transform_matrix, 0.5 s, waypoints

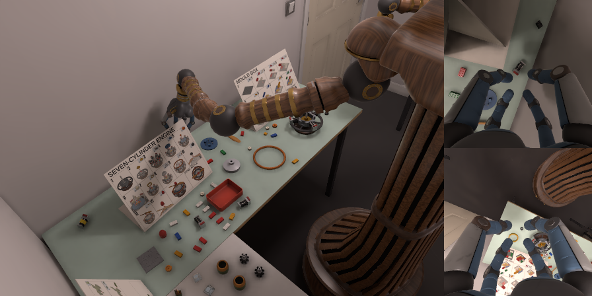R 435 -300 1116, 0 0 -100, 10 100 0, 43, tips 0 -32 179, 32 0 179, 0 31 179, -32 0 179. L 767 617 946, 5 31 -95, 18 93 31, 50, tips 0 42 179, 29 0 179, 0 -28 179, -29 0 179. Base. Camera -409 981 1965, 64 -32 -70, -52 -85 -9
right matrix: -0.995 0.098 0.001 0.435 0.098 0.995 -0.003 -0.300 -0.002 -0.003 -1.000 1.116; gripper: 0.043; thumb: 0.000 -0.032 0.179; index: 0.032 0.000 0.179; middle: 0.000 0.031 0.179; ring: -0.032 0.000 0.179
left matrix: -0.981 0.185 0.053 0.767 0.192 0.932 0.308 0.617 0.008 0.313 -0.950 0.946; gripper: 0.050; thumb: 0.000 0.042 0.179; index: 0.029 0.000 0.179; middle: 0.000 -0.028 0.179; ring: -0.029 0.000 0.179
base: 0.000 0.000 0.000

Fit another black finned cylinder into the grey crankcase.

right matrix: -0.995 0.098 0.001 0.435 0.098 0.995 -0.003 -0.300 -0.001 -0.003 -1.000 1.116; middle: 0.000 0.032 0.179
left matrix: -0.994 0.101 0.037 0.774 0.108 0.941 0.320 0.642 -0.003 0.323 -0.947 0.882; index: 0.030 0.000 0.180; ring: -0.030 0.000 0.180
